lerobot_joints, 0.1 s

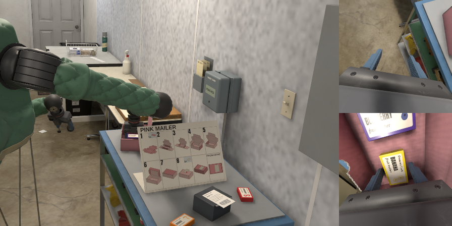R joints 67 28 -92 72 74 -71 17, 885 -147 33, 0 0 -100, 50 -87 0, 68. L joints 21 33 -47 124 6 -97 65, 652 146 141, 55 15 -82, 23 -97 -2, 70. Torso joints 858. Base. Camera -810 -1112 893, 86 38 -33, 42 -90 6
{"right_j1.pos": 67.4, "right_j2.pos": 28.2, "right_j3.pos": -92.5, "right_j4.pos": 71.8, "right_j5.pos": 74.3, "right_j6.pos": -71.1, "right_j7.pos": 17.0, "right_grip.pos": 62, "left_j1.pos": 20.9, "left_j2.pos": 33.2, "left_j3.pos": -46.9, "left_j4.pos": 123.9, "left_j5.pos": 6.0, "left_j6.pos": -96.7, "left_j7.pos": 64.7, "left_grip.pos": 64, "t1.pos": 857.7, "forward.pos": 0.0, "left.pos": 0.0, "turn_left.pos": 0.0}

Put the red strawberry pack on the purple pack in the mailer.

{"right_j1.pos": 70.1, "right_j2.pos": 29.9, "right_j3.pos": -92.3, "right_j4.pos": 75.6, "right_j5.pos": 75.6, "right_j6.pos": -73.6, "right_j7.pos": 18.4, "right_grip.pos": 62, "left_j1.pos": 20.8, "left_j2.pos": 33.2, "left_j3.pos": -46.9, "left_j4.pos": 123.9, "left_j5.pos": 5.9, "left_j6.pos": -96.6, "left_j7.pos": 64.7, "left_grip.pos": 64, "t1.pos": 858.9, "forward.pos": 0.0, "left.pos": 0.0, "turn_left.pos": 0.0}
